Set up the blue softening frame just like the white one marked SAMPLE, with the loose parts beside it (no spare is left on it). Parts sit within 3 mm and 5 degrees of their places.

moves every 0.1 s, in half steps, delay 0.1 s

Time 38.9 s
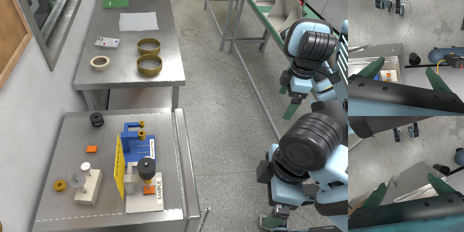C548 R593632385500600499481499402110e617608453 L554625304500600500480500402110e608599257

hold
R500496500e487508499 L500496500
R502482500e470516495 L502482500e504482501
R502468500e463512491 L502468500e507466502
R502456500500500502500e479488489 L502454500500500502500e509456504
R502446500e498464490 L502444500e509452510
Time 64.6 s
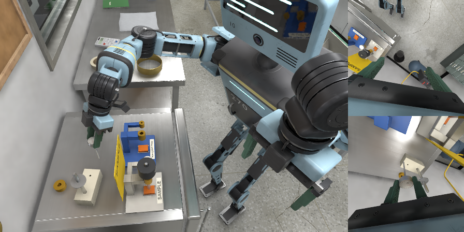C548 R438657367472592473566498425034e471616457 L546598301500600500555500417110e618570311

R567452572502494500500
R570464575502494500500
R571478579502492500500
R571488579502492500500
R574496581502494500500e513498579
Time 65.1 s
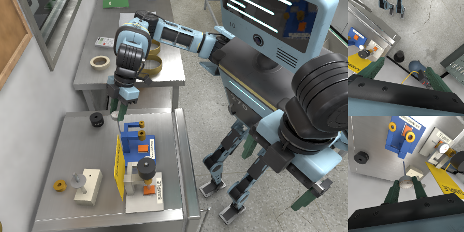C548 R457649388473592472571499429034e472613479 L546598301500600500555500417110e618570311

R571500577502494500500e516500574
R559508562e514504558
R542514543502496500500
R522514521
R506508507
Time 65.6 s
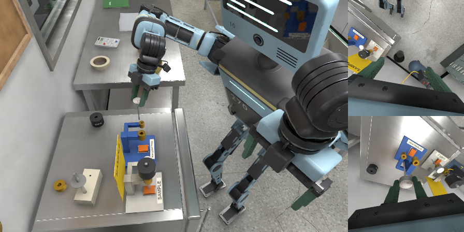C548 R470651402474592472573500432034e475614493 L546598301500600500555500417110e618570311

R500504500
hold
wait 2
R502508500500500498500
R504516499498500499500
R504520499498500499500
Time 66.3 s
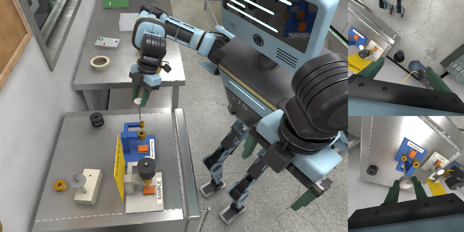C548 R470652402475593472573499432034e475615493 L546598301500600500555500417110e618570311

R502516500
R502514500
R500516500
R500524500
R500534500
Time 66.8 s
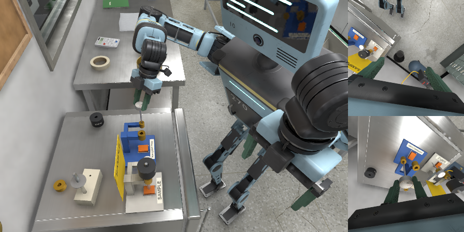C548 R470657402475593471573499432034e474617494 L546598301500600500555500417110e618570311

R502550500
R502560500
R500564500e497522505
R502560500e497518505
R502548500
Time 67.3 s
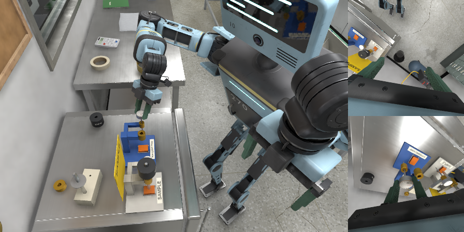C548 R471672402475593471573499432034e473623494 L546598301500600500555500417110e618570311

R502532500
R502520500
R502514500
R502506500
hold
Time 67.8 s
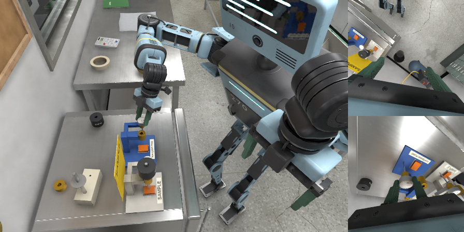C548 R470679402475592471573499432034e473625494 L546598301500600500555500417110e618571311

hold
R502502500500500498518
hold
hold
hold
hold
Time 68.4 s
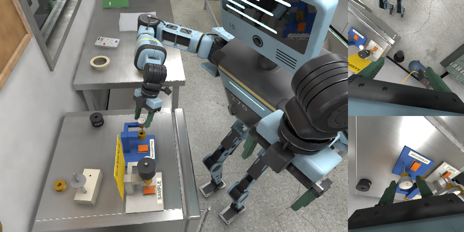C548 R471679402475593471573498432052e473626494 L546598301500600500555500417110e618571311

hold
R498476500
R495452495
R473450467497498503500
R448466441495496505482
R434476426496496507500e486486442
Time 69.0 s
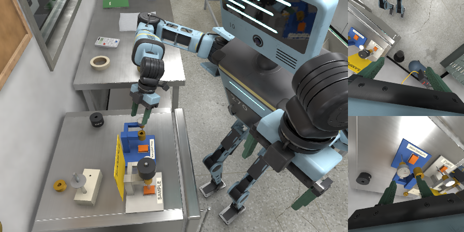C548 R465670396474591469574498433051e472623489 L547598301500600500555500417110e618571311

R431478420494496508500e488486437
R430476418492496508500
R431480422492496508500
R431480420494496508500
R430478418492496508500
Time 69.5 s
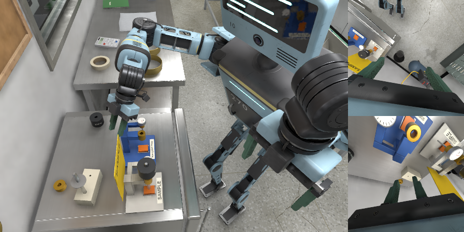C548 R447664374470588463576499436034e469621471 L546598301500600500555500417110e618570311

R430478418492496508500
R433480420492496508500
R440478414492496510500
R448478408492496510500
R459478401492496508500
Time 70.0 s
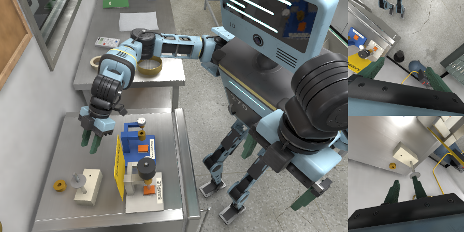C548 R430658351465582455579500439034e471622449 L546598301500600500555500417110e618570311

R470482402493496506500
R481492422493496506500
R487506448495498505500
R492510475
R496508491
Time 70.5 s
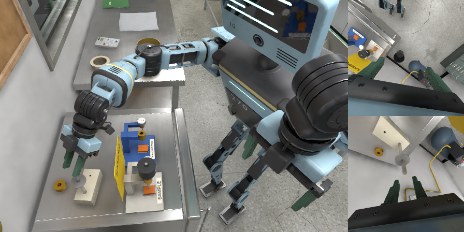C548 R426656333463579451580500441034e478623430 L546598301500600500555500417110e618570311

hold
hold
hold
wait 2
R502498500
hold
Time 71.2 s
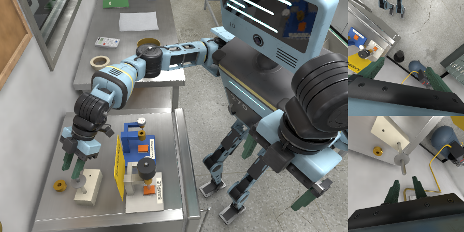C548 R426657333463579451580500441034e478624430 L546598301500600500555500417110e618570311

R500500500500500502500
hold
hold
R498514500500500502489
R496530499
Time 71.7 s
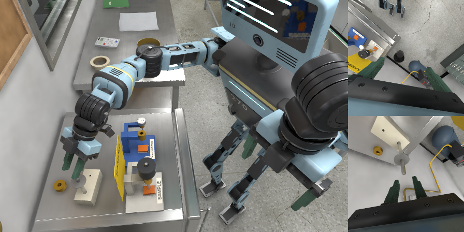C548 R425658333462578451580502441030e478624430 L546598301500600500555500417110e618570311

R496546499502500501500
R498550499
R500544500
R500530500
R500520502
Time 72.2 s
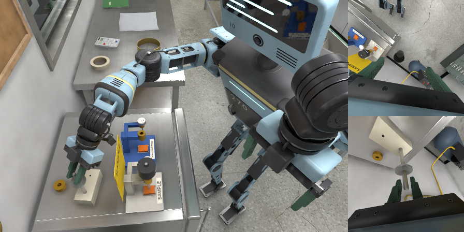C548 R425669333461579452580503440023e478629430 L546598301500600500555500417110e618570311

R500514500
hold
R500502500
hold
R498500500500500500477
hold
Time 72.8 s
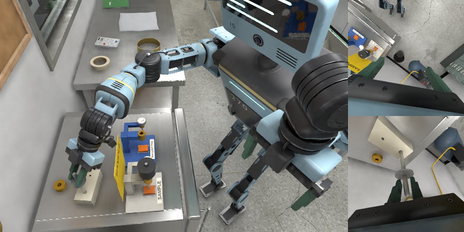C548 R425670333461579452580503440023e477630430 L546598301500600500555500417110e618570311

hold
hold
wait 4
R502478500
R502454500
R502436500
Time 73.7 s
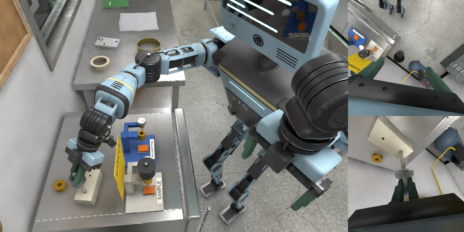C548 R425668333461579452580503441011e478628430 L546598301500600500555500417110e618570311

R505436503
R519440520
R537450542498500500500e476462568
R553454563e471462592
R562456575e477464596
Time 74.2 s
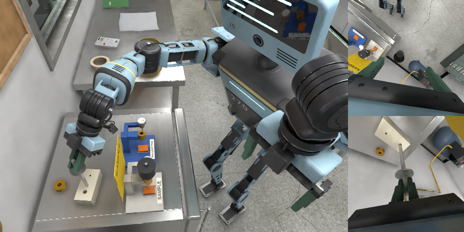C548 R430653339461578451580503440011e474619441 L546598301500600500555500417110e618571311

R567458578500500498500e484470593
R571466577e490476593
R571474579e495480588
R570470582500500498500e500480584
R570474582e503486580
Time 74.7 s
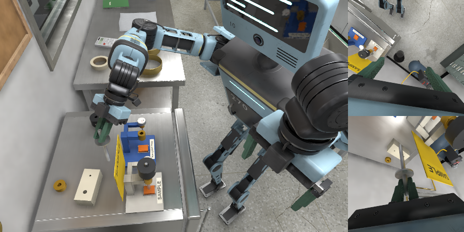C548 R448643360462578451580502440011e471612466 L546598301500600500555500417110e618570311

R572472581500500498500e508484574
R571472579e512484573
R568476576500500498500
R557486564
R540496546
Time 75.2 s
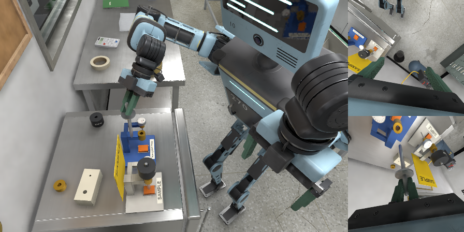C548 R466637381463579451580501440011e474609484 L546598301500600500555500417110e618570311

R520504522
R506506507
hold
R500502500
hold
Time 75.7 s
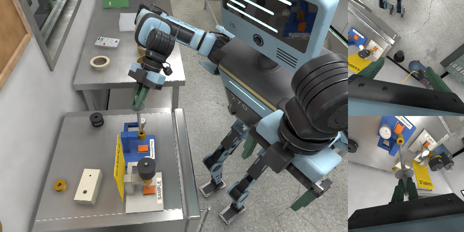C548 R470638386463579451580500440011e474610487 L546598301500600500555500417110e618570311

hold
R502508500500500498500
R504518499
R504522501498500499500
R502520501
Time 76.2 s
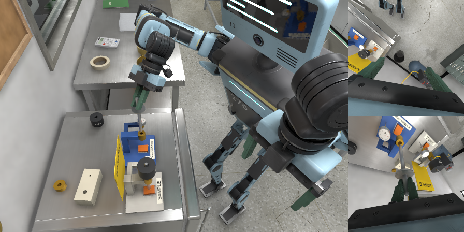C548 R470641386464579450580499440011e474612487 L546598301500600500555500417110e618570311

R500522500
R500528500
R502542500
R502558500e497518503
R502568500
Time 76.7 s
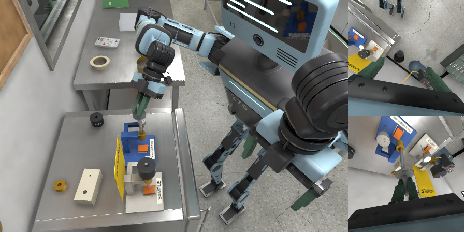C548 R470652386464579450580499440011e473616488 L546598301500600500555500417110e618570311

R502566500
R502556500
R502544500
R502528500
R502516500
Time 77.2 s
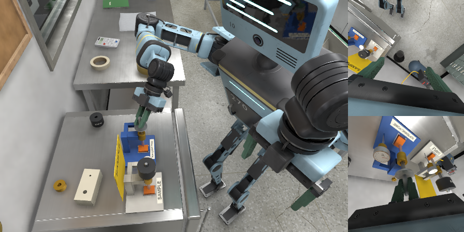C548 R470665386464579450580499440011e471622488 L546598301500600500555500417110e618570311

hold
hold
hold
R502502500500500498517
hold
hold
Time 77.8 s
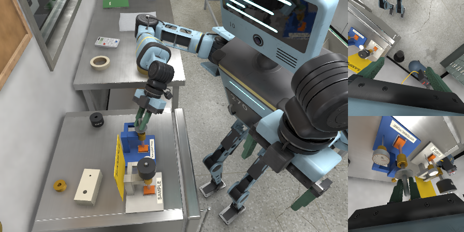C548 R471666386464579450580499440028e471623488 L546598301500600500555500417110e618570311

hold
hold
hold
R500472500
R496446501502500500500
R483438504504504499500
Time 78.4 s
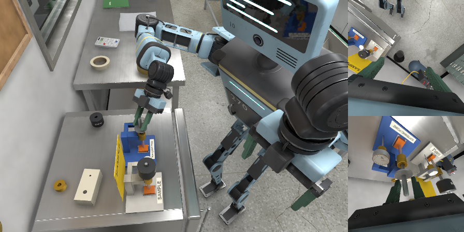C548 R470662386464579450580498440028e472620488 L546598301500600500555500417110e618570311

R461452510507510494500e505472497
R430480517512516489500e503482495
R406510527517520485540e499498496
R406540544518524481540e497512497
R415552554517528477540
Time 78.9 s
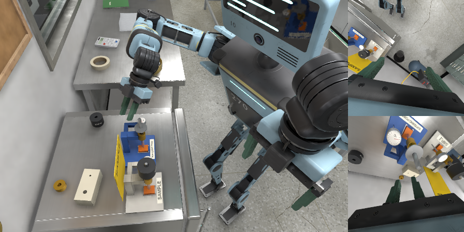C548 R454657390466587463572498430038e472618487 L546598301500600500556500417110e618570311

R427560561515528478535
R434566566515526478500
R436568567515524478500
R436566565513524478500
R436566565513526478500
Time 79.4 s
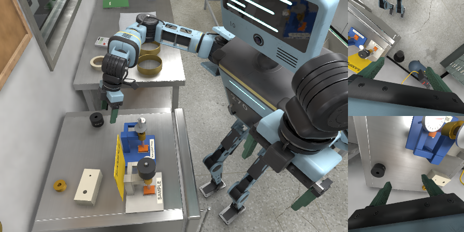C548 R434674407480596483552496415080e471625489 L546598301500600500555500417110e618570311

R438564565513526478500
R438564565513524478500e492518475
R441564560514522480500
R454556546511518485500
R470546530508512490500
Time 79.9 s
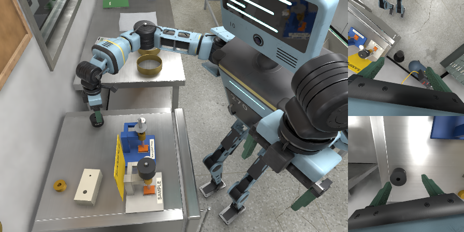C548 R417691423497600498532499405080e469631482 L546598301500600500555500417110e618570311

R485528514
R495514505502502500500
hold
R500502500
hold
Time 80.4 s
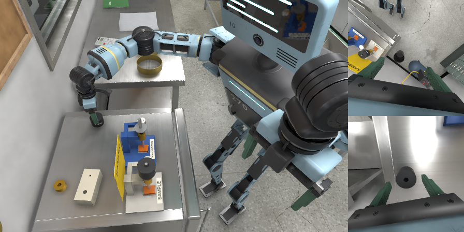C548 R414696426500600500528500404080e469633480 L546598301500600500555500417110e618570311

hold
R500506500498516500500
R500514500499532502489
R500526500499528502500
R500532500498516500500
R500528500500508500500
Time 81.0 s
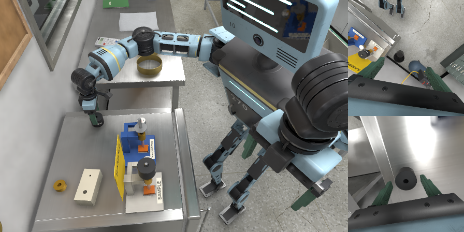C548 R414700426499600499511499401069e469635480 L546598301500600500555500417110e618570311

R500520500
R500508500500500500500
R500502500
hold
R500500500500500500460
